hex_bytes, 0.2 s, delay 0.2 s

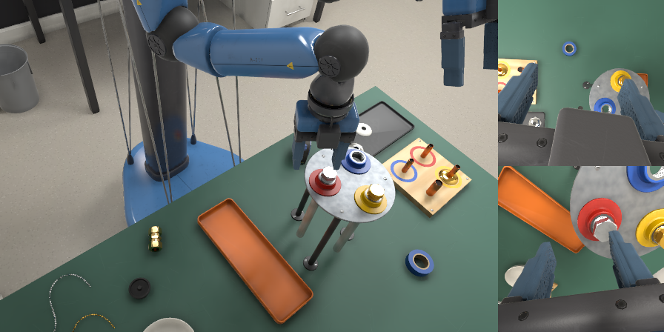R 188 545 436, 10 99 -6, 100 -10 1, 61. L 410 369 506, 29 82 -49, -85 -1 -53, 94. Base. Camera 859, 9 79 60, 99 -12 0

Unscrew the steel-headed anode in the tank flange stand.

8268558188017E88EA58E800800800800800800000800800800
